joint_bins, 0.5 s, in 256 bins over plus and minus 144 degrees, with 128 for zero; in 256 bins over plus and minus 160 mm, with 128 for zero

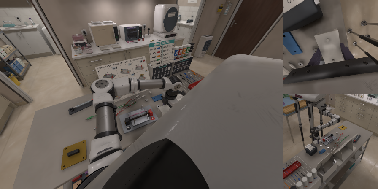R joints 18 96 95 104 85 84 -12, 410 -468 59, 0 1 -100, -94 33 1, 59. Torso joints 650. Base. Camera 230 -56 596, 53 -49 -69, -68 -73 0

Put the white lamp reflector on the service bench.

128 126 131 128 131 126 128 123 128 128 128 128
